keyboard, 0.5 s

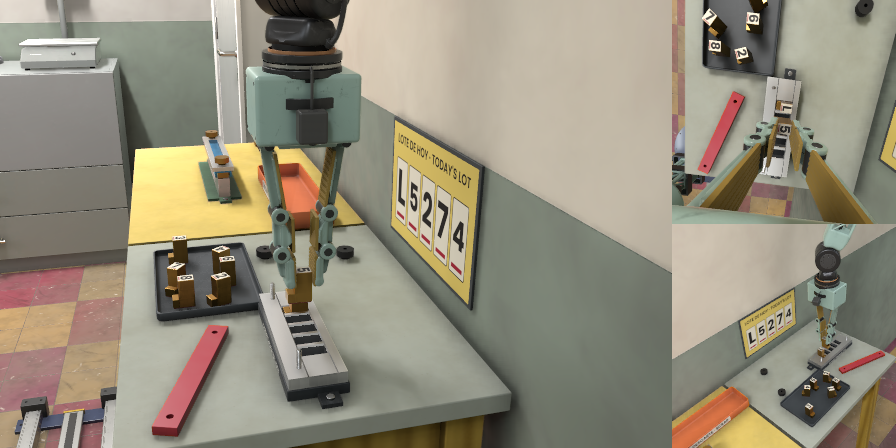R -40 340 761, -1 100 1, 97 1 25, 21. Camera 443, 0 35 94, 100 0 0

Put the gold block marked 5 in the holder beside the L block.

> f15 x4
